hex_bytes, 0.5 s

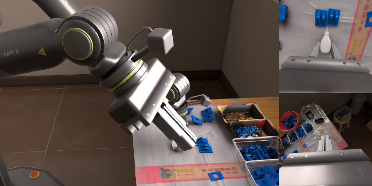R 70 293 328, 67 71 -21, -39 9 -92, 2. L 126 623 682, 14 99 0, 3 0 -100, 33. Camera 1360, 0 54 84, 100 0 0

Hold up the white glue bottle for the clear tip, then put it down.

800804803800800800FF781581C76079F832849BA0
